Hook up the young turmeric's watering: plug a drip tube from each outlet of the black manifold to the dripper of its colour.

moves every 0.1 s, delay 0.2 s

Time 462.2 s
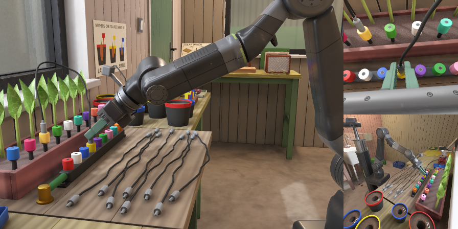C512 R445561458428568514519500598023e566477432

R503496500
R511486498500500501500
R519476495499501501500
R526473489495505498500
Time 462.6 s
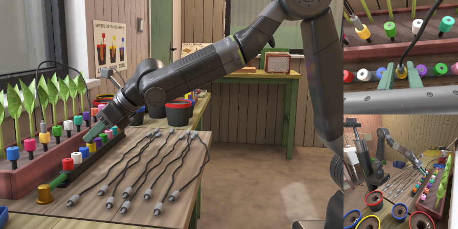C512 R446561458428568514519500598023e568476432

R526477483490509494500
R519487478485513491500
R510496476481516489500
R503502476480518488500
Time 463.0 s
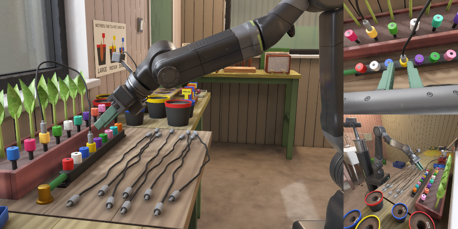C512 R457550451435575513532511594023e579472430

R501504477480518488500
R500505477479518488500
R499504477479518489500
R499505478480517489500
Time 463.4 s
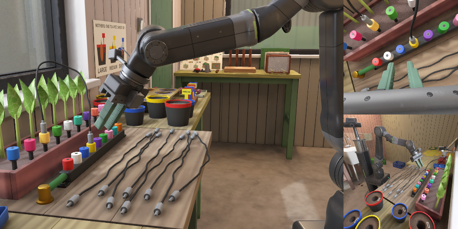C512 R457551442450586505556528578023e574473429

R499505478480517488500
R499505478479518488500
R499504478479518489500
R499504479480517489500
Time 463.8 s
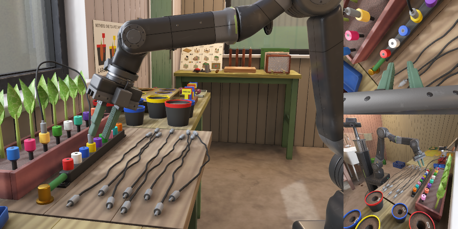C512 R457554432465593488580536549023e566477428

R499505479480517488500
R499505479479517488500
R499505480479518489500
R498506481480518489500
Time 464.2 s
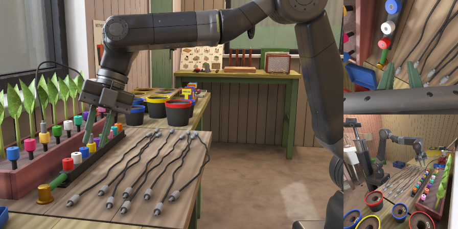C512 R456556423476591467594530514023e559480430

R498509482480517489500
R497512483481516489500
R498515485483515490500
R498521487488510494500
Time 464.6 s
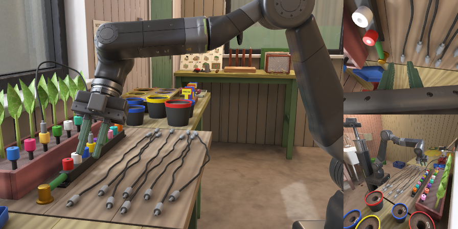C512 R454560414479580444597510478023e554483432

R498522491494505497500
R499514495498502499500
hold
hold
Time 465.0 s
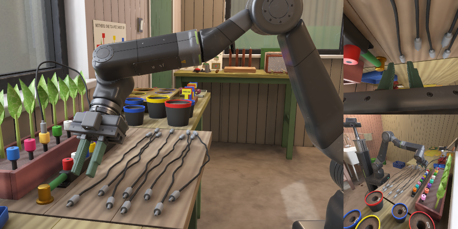C512 R453569410478575437594500467023e550485432

R501499500500500500500
R501500499
R499502493499497500500
R498504487497494501500
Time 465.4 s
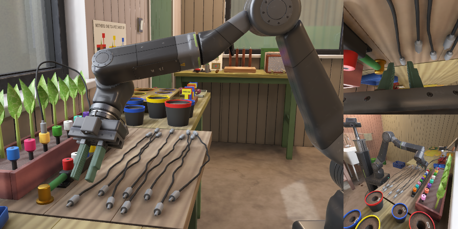C512 R453569409478574437595500467023e550485432

R497506483496493501500
R497506482496492500500
R498508486498494500500
R499510492
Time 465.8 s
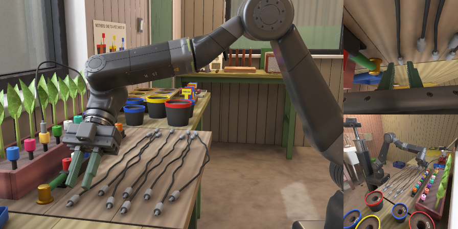C512 R452571402484571432597500477023e545489431

R501508497
R501506499
hold
hold
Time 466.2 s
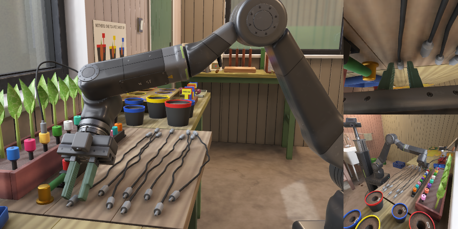C512 R451575400485571431598500479023e543490430

R501500500500500500476
hold
hold
hold
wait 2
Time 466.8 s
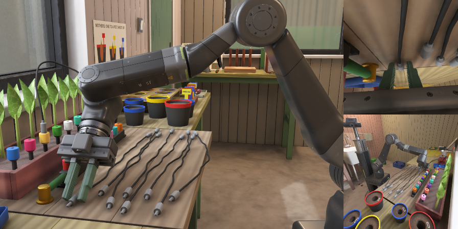C512 R451575400485571431598500479011e543490430

hold
hold
R501490500502498501500
R501481500504496503500
R502478500509492507500
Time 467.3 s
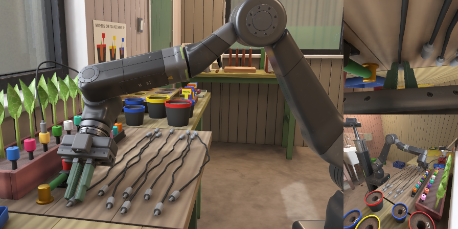C512 R451574400486572432598500480011e543490430

R502482501514488509500
R502484502517486511500
R502486504518485512500
R502487505519484513500
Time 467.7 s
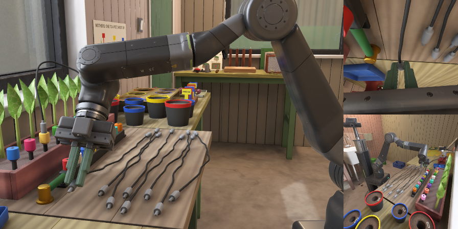C512 R452565401486583446598518501011e548487427

R501487507519484513500
R501488509519484513500
R501489510519484512500
R501490511519484512500
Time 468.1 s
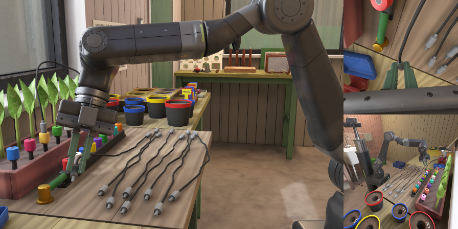C512 R452561404480592465591530528011e554483423

R501491512519484513500
R501491513519484513500
R501491514519484513500
R500492514519484513500
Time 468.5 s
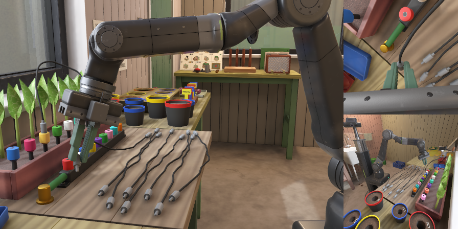C512 R452557409469594486574533558011e561480420

R500492514519484513500
R500492514519484512500
R499492515519485512500
R498492516518485513500
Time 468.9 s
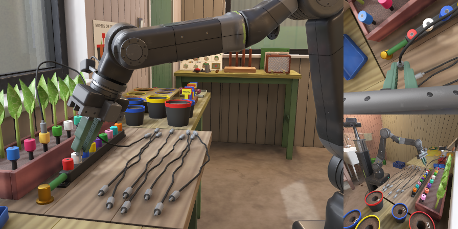C512 R452553416451587504547523585011e568476420

R497494516518484513500
R494496518517485512500
R490501519515487510500
R486509515509493506500
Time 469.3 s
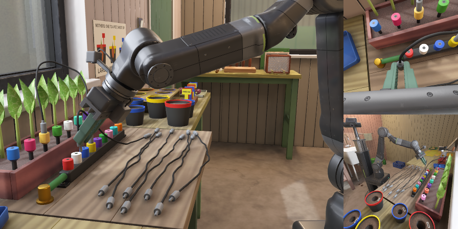C512 R449551423434574512523505597011e573474422

R486514510503498503500
R491510506
hold
R501499500500500500500
